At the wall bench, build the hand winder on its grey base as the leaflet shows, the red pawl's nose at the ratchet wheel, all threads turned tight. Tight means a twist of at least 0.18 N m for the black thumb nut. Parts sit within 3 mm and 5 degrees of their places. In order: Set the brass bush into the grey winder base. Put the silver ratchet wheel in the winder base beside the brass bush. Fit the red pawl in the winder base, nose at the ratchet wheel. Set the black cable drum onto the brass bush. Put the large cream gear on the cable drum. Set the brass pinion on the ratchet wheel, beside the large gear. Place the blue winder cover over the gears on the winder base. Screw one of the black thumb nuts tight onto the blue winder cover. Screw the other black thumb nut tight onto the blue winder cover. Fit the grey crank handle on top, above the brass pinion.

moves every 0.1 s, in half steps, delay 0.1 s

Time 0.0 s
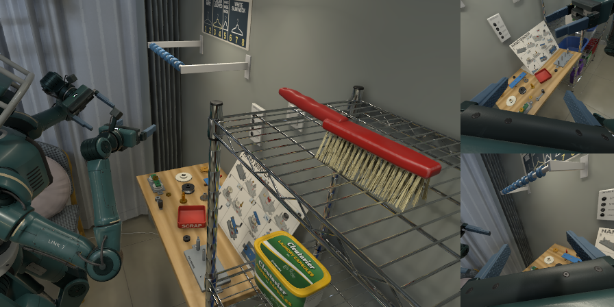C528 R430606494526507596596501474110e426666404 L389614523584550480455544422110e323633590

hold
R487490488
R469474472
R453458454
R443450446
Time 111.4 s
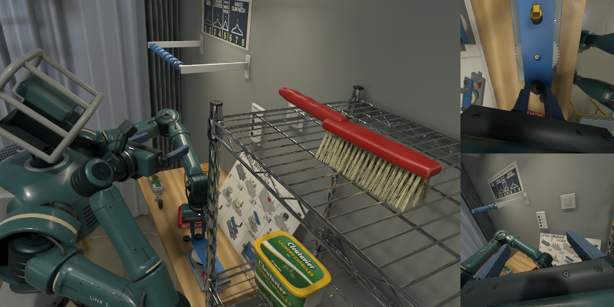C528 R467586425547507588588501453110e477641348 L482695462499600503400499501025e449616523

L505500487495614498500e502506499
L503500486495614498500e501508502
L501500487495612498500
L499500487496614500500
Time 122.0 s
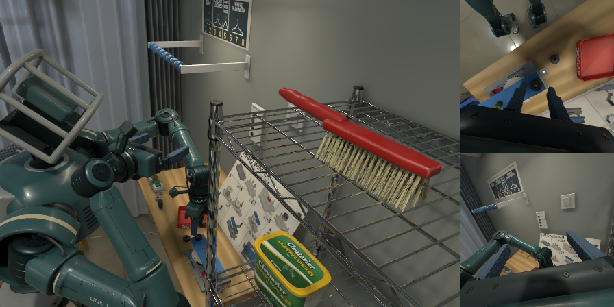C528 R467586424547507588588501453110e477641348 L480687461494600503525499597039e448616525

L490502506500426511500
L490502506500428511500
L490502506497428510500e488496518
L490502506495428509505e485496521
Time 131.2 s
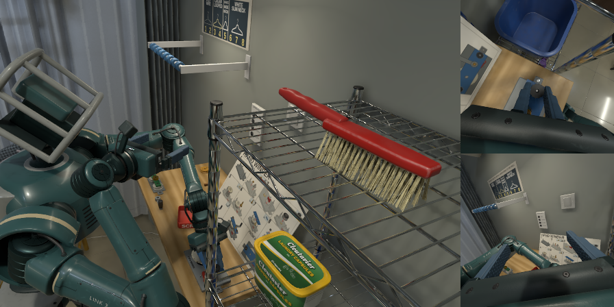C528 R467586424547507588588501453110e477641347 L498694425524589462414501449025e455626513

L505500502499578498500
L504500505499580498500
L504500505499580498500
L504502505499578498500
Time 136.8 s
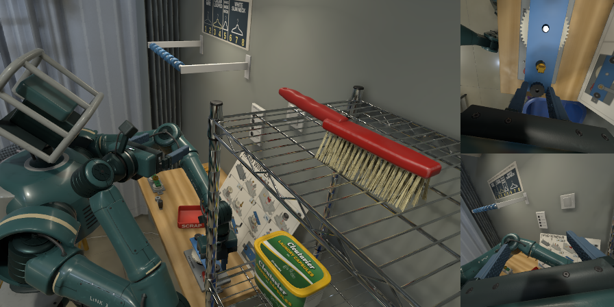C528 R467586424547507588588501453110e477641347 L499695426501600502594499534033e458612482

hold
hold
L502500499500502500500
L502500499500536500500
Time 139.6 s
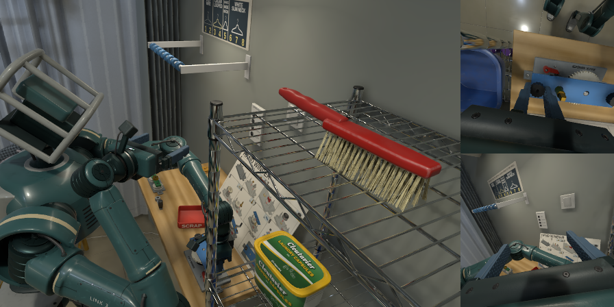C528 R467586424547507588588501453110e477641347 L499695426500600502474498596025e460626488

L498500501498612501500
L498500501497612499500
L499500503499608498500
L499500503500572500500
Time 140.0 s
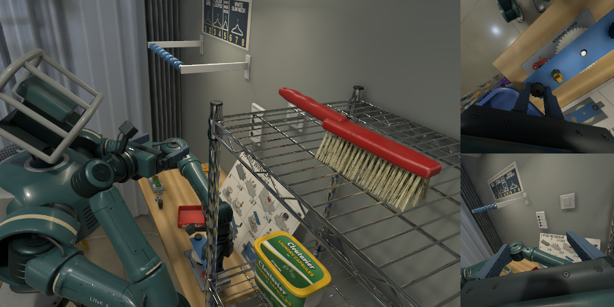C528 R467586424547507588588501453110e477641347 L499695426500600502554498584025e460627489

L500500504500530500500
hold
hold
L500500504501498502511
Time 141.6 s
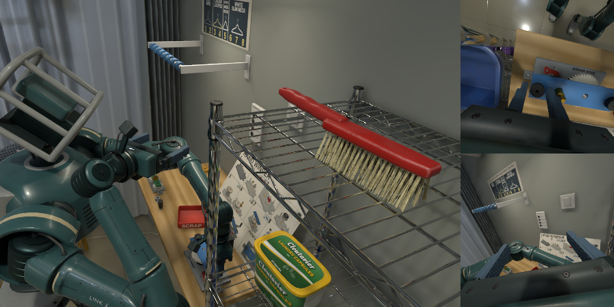C528 R467586424547507588588501453110e477641347 L499695426500600502440498580036e460626488

L500498500500390500500
L500498500500392500500
L502498499500392500500
L500500500501390502500
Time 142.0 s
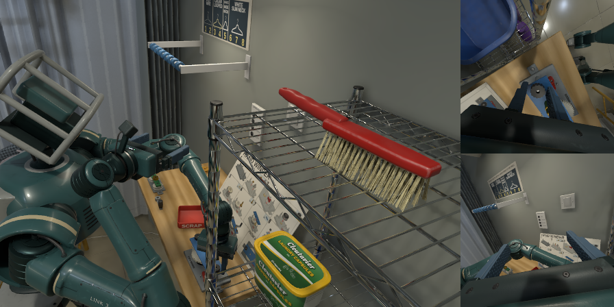C528 R467586424547507588588501453110e477641348 L499695426500600502402500521036e460624488

L500500500501390502500
L500500500500390500500
L500500500500390500500
L500500500500390500500
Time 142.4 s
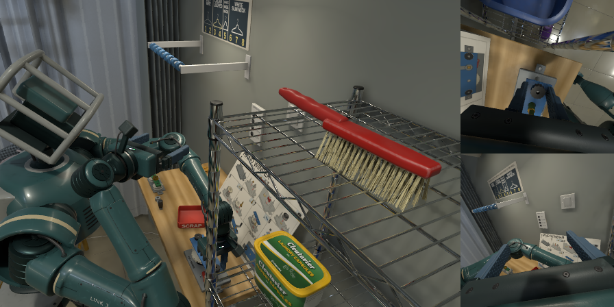C528 R467586424547507588588501453110e477641348 L499695426500600502425501434036e459622487

L501500497500390500500
L499500498500388500500
L500500500501388502500
L500500500501390502500
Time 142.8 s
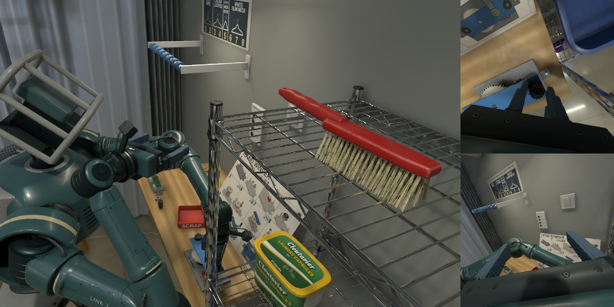C528 R467586424547507588588501453110e477641348 L499695426500600502499502400036e459619486

L500500500500390500500
L500500500500392500500
L500498500500392500500
L500500500500390500500
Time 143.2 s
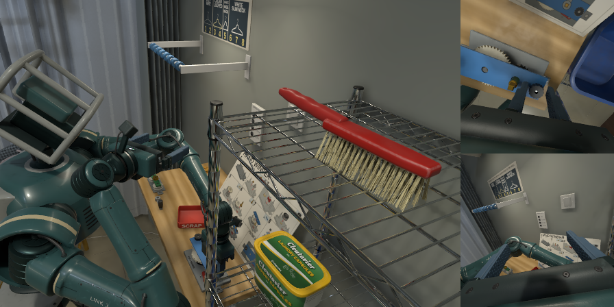C528 R467586425547507588588501453110e477641348 L499695426500600502572501431036e459617485

L499500498499390503500e497480488
L499500498499390503500
L499498498500390500500
L500500500500408500500
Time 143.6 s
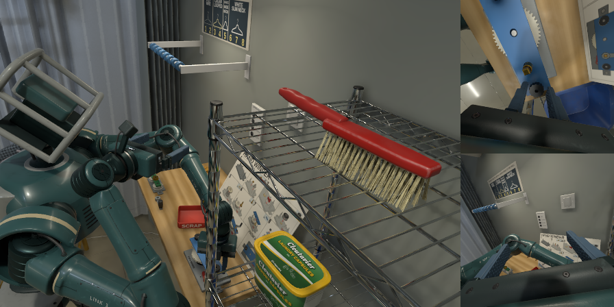C528 R467586424547507588588501453110e477641348 L499696426500600502600500497036e458614483

L500500500500450500500
L500500500
hold
L500500500500500500464
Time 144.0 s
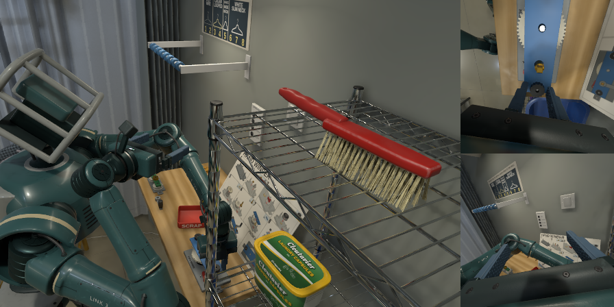C528 R467586424547507588588501453110e477641347 L499695426500600502596499529036e458611482

hold
hold
hold
L502500499500518500500
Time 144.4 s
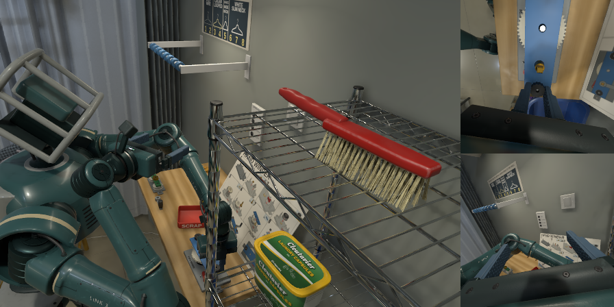C528 R467586424547507588588501453110e477641347 L499695426500600502596499529024e458611482

L503500501500560500500
L503500501500596500500
L503500501500610500500
L503500501499612498500
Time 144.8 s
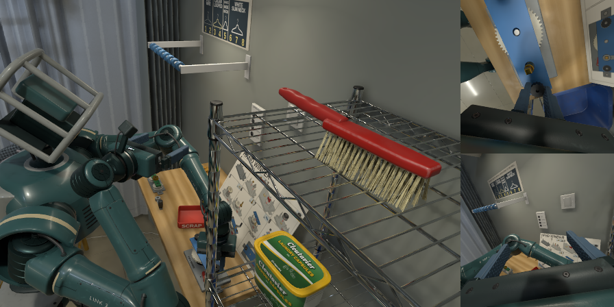C528 R467586425547507588588501453110e477641347 L498695426500600502595501469024e458614484

L505500502499612498500
L505500502499612498500
L505500502499612498500
L507500501499612498500
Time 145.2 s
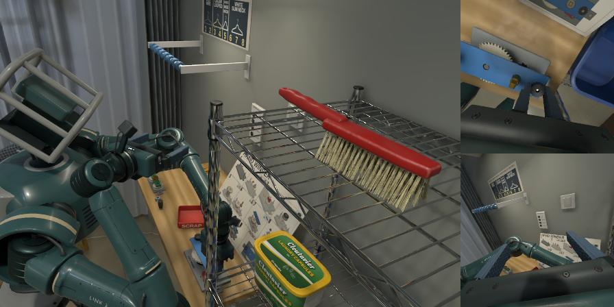C528 R467586424547507588588501453110e477641347 L498695426499600502550503413024e459617485

L507500501498612496500
L506500500497612497500
L508500499497612497500
L508500499497612499500
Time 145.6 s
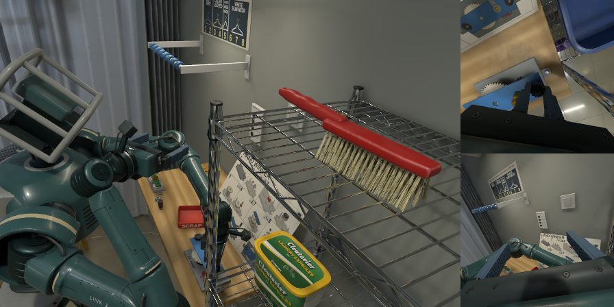C528 R467586425547507588588501453110e477641348 L498695426499600503460502409024e459621487

L507500497497612499500
L506500498497614497500
L506500498497612497500e502506504
L506500498497612499500
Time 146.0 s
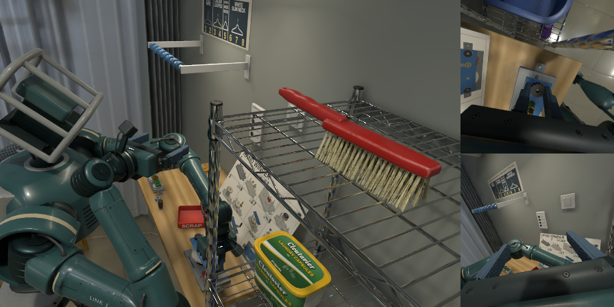C528 R467586425547507588588501453110e477641347 L498695427500600503405500469024e460623488

L505500496497612499500
L503500497497612499500
L503500497497612499500
L501500497497614499500
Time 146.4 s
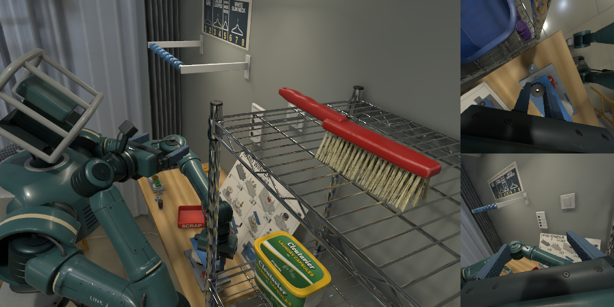C528 R467586425547507588588501453110e477641347 L499695426499600503413498549024e460625488

L501500497497614499500
L501500497497612499500
L499500498497612499500e501502502
L500500500497610499500
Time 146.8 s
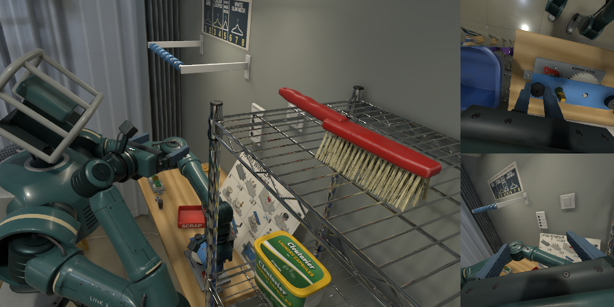C528 R467586425547507588588501453110e477641347 L499695426500600503480497598024e460626488

L500500500497610499500
L498500501500612500500
L499500503500612500500
L499500503500594500500
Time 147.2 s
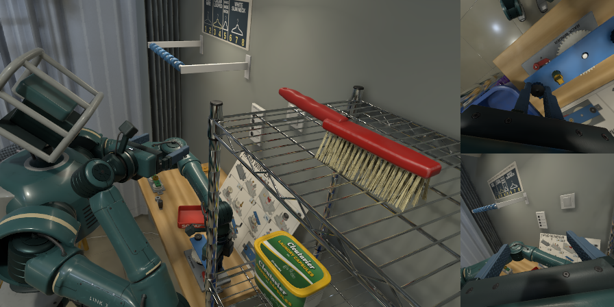C528 R467586424547507588588501453110e477641347 L499695426500600502559498581024e460628489

L500500504500552500500
hold
hold
L500500504500498500512
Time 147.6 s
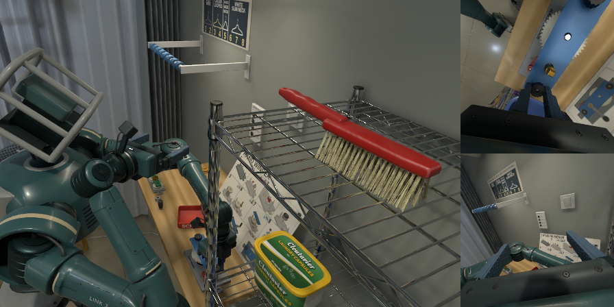C528 R467586424547507588588501453110e477641347 L499695426500600502576499565024e460628489

hold
hold
hold
L502500499501496502500
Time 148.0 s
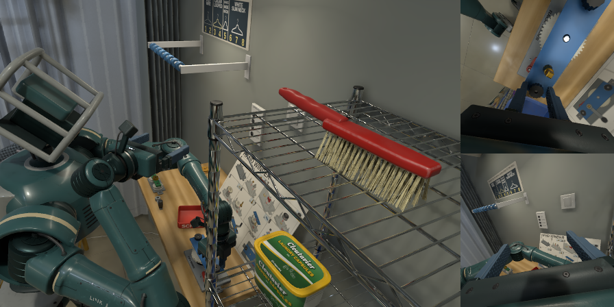C528 R467586425547507588588501453110e477641347 L499695426500600502576499566036e460628489

L500500500501462502500
L500500500500418500500
L500500500502394499500
L500500500500390500500
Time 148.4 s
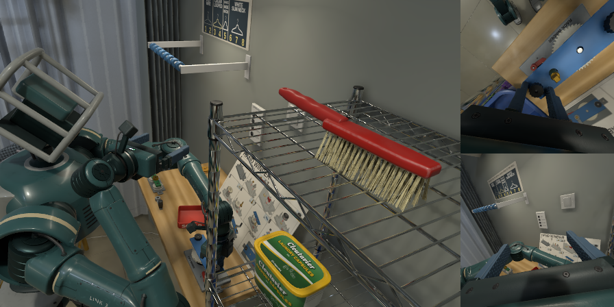C528 R467586425547507588588501453110e477641347 L499695426500600502543498590036e460628489

L499500498500390500500e499488498
L500500500501388502500
L500500500501388502500
L500500500500390500500
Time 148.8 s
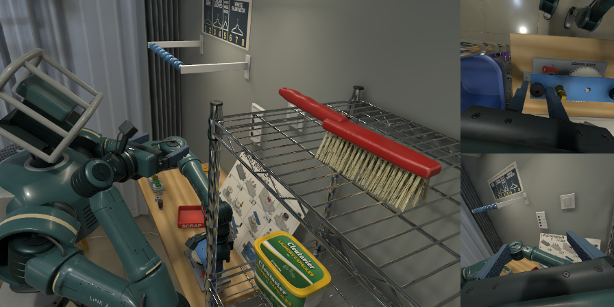C528 R467586424547507588588501453110e477641347 L499695426500600502453498588036e460626488

L499500498500390500500
L500500500500388500500
L500500500500388500500
L500500500500388500500
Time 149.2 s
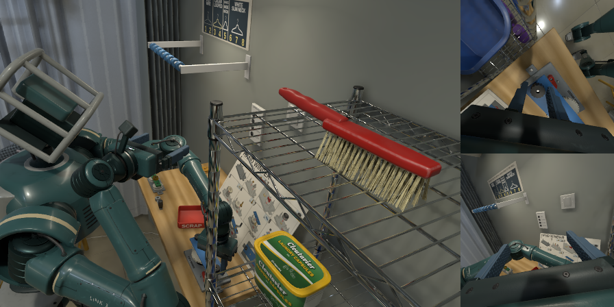C528 R467586424547507588588501453110e477641347 L499695426500600502406500534036e460625488

L500500500501390502500
L500498500501390502500e498488496
L502498499500388500500
L500500500500390500500
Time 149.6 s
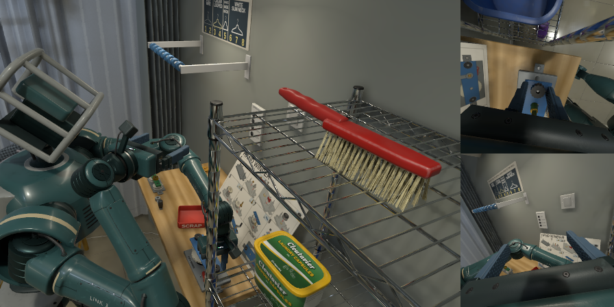C528 R467586424547507588588501453110e477641347 L499695426500600502417501444036e459622487

L499500498500390500500
L500500500500388500500
L500500500500388500500e498484494
L500500500501388502500
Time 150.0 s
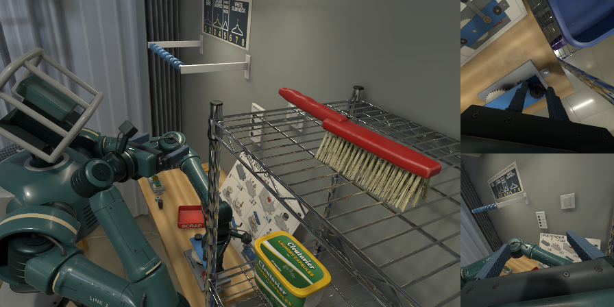C528 R467586424547507588588501453110e477641347 L499695426500600502475502403036e459621487

L499500498501388502500
L499500498500390500500
L500500500500388500500
L500498500500388500500
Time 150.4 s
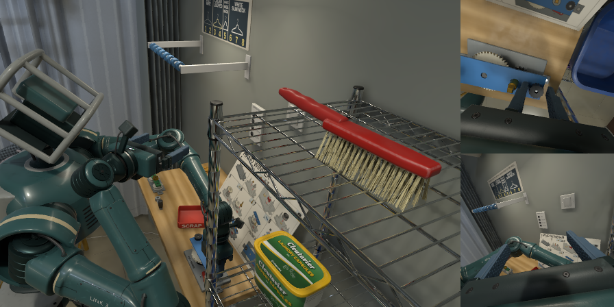C528 R467586424547507588588501453110e477641348 L499696426500600502555502417036e459618485

L502498499500388500500
L499500498499390503500
L500500500499390503500
L500500500500392500500
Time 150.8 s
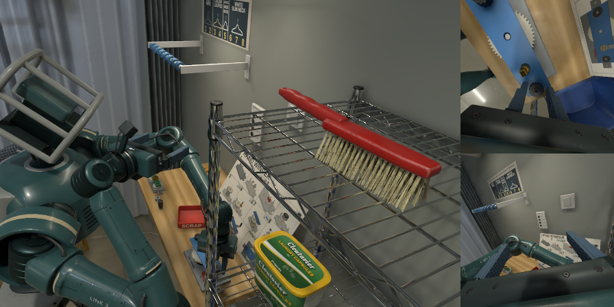C528 R467586424547507588588501453110e477641348 L499695426500600502600500496036e458614484

L500500500500426500500
L500500500500470500500
L500500500
L500500500500500500464
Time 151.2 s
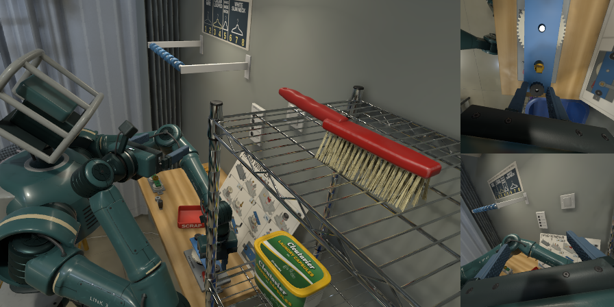C528 R467586424547507588588501453110e477641348 L499695426500600502596499530036e458613483

hold
L500500500
hold
L502500499500504500500
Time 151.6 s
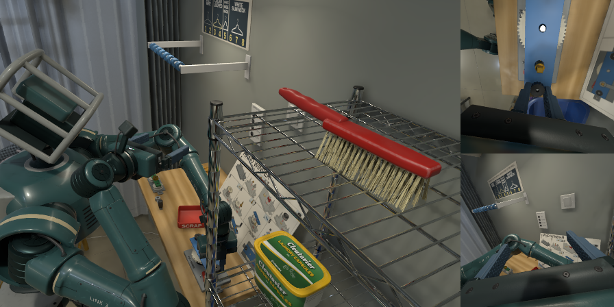C528 R467586424547507588588501453110e477641348 L499695426500600502596499529025e458613483

L503500501500538500500
L503500501500582500500
L503500501500606500500
L503500501499612498500
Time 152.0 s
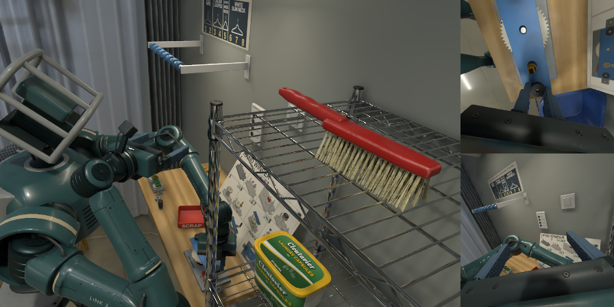C528 R467586424547507588588501453110e477641348 L498695426500600502598501480025e458615484

L503500503499612498500e502508506
L505500502499614498500
L505500502499614498500
L507500501499612498500
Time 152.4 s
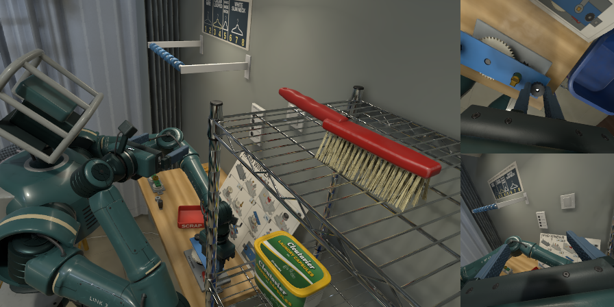C528 R467586424547507588588501453110e477641348 L498695426499600502559502419025e459617485

L507500501498612496500
L507500501498612496500
L506500500497612497500
L508500499497612497500
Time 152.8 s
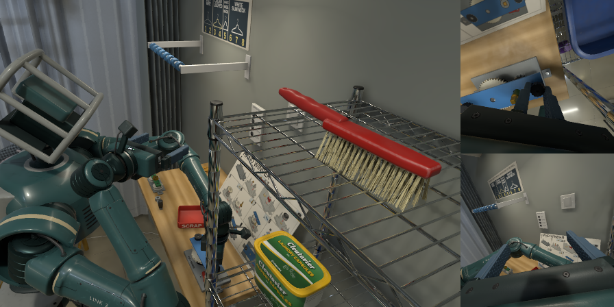C528 R467586425547507588588501453110e477641348 L498695426499600503470503405025e459621487

L508500499497614497500
L507500497497614497500
L506500498497612499500
L506500498497612499500
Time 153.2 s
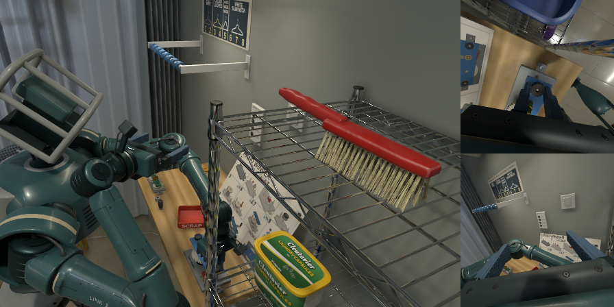C528 R467586425547507588588501453110e477641348 L498695427500600503414501450025e459623487

L505500496496612500500
L505500496496614500500e501504502
L503500497497614499500
L503500497497614499500
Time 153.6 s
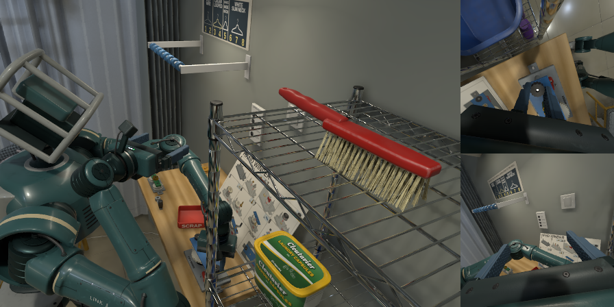C528 R467586425547507588588501453110e477641348 L499695427500600503408499540025e460624488

L501500497497612499500
L501500497497614499500
L499500498497612499500
L499500498497610499500
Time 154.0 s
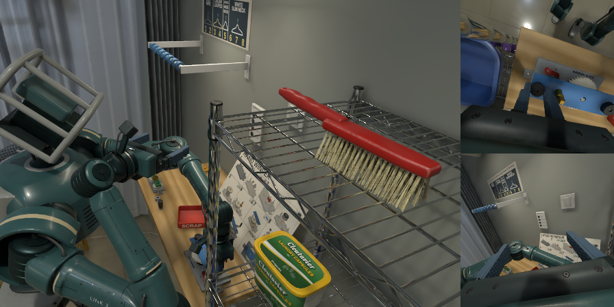C528 R467586424547507588588501453110e477641347 L499695426500600502469498595025e460626488

L500500500499612498500
L498500501499612498500
L498500501498610501500
L499500503500608500500
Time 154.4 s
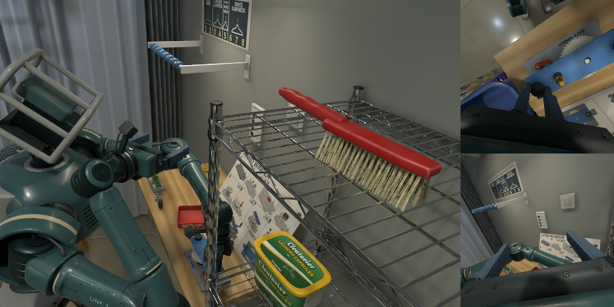C528 R467586424547507588588501453110e477641347 L499695426500600502550498587025e460628489

L499500503500574500500
L500500504500530500500
hold
hold
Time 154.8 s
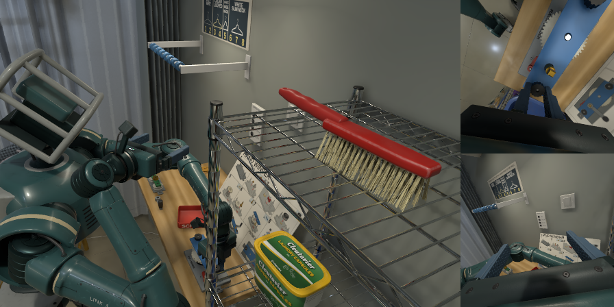C528 R467586424547507588588501453110e477641347 L499695426500600502576498565025e460628489

L500500504500498500511
hold
hold
hold
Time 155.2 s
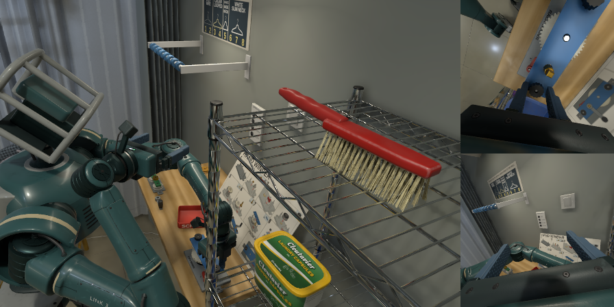C528 R467586425547507588588501453110e477641348 L499695426500600502576498565036e460628489

L500500500500496500500
L500500500500462500500
L500500500501418502500e500492496
L500500500501396502500
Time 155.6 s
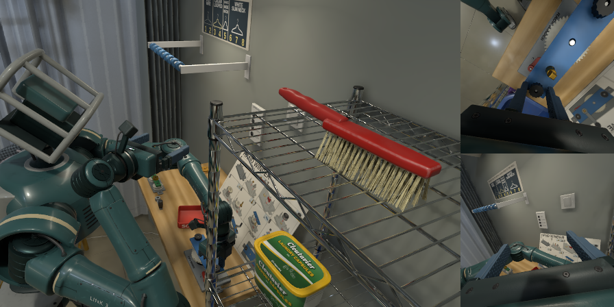C528 R467586425547507588588501453110e477641347 L499695426500600502553498585036e460628489

L502500499500390500500
L499500498500388500500
L500500500500388500500
L500500500500390500500
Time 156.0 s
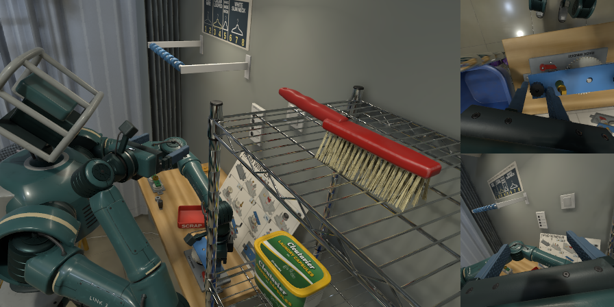C528 R467586425547507588588501453110e477641347 L499695426500600502472498596036e460627489

L500500500501390502500
L500500500501390502500e498488496
L500500500500388500500
L499498498500388500500
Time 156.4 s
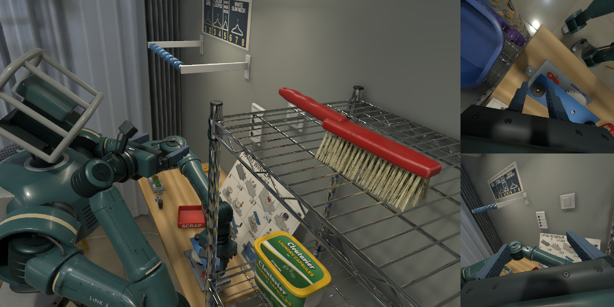C528 R467586424547507588588501453110e477641347 L499696426500600502415499553036e460625488

L500500500500388500500
L500500500500388500500
L500500500500388500500
L500500500501388502500
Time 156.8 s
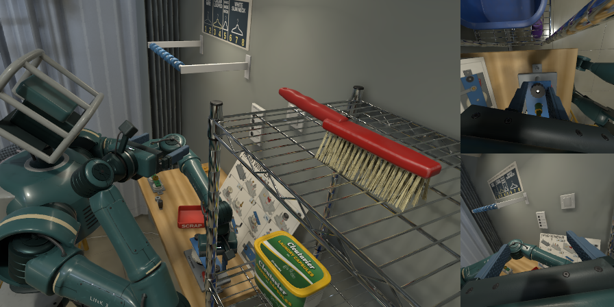C528 R467586424547507588588501453110e477641348 L499695426500600502404501472036e460624488

L500500500501390502500
L500500500500390500500
L500500500500388500500
L500498500500388500500
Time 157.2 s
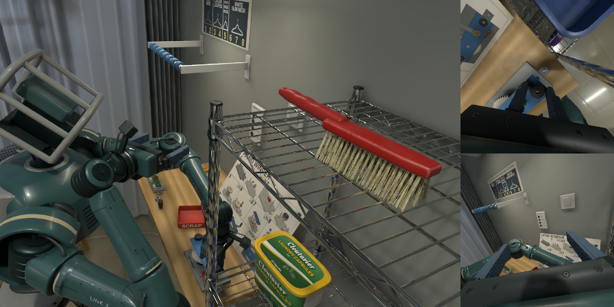C528 R467586424547507588588501453110e477641348 L499696426500600502465502406036e459621487

L501498497500388500500e498480490
L499500498501388502500
L499500498501390502500
L500500500500388500500
